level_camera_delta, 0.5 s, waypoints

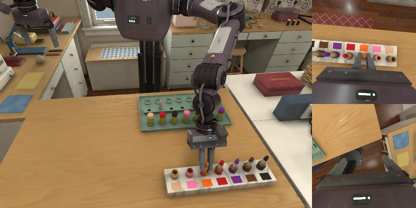R -444 317 717, 0 100 0, -98 0 18, 110. L 167 546 321, 6 88 -48, -99 0 -12, 14. Base. Camera 1500, 1 66 75, 100 -1 0

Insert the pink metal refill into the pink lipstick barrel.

R500500501 L500482501501500500514 B500500500
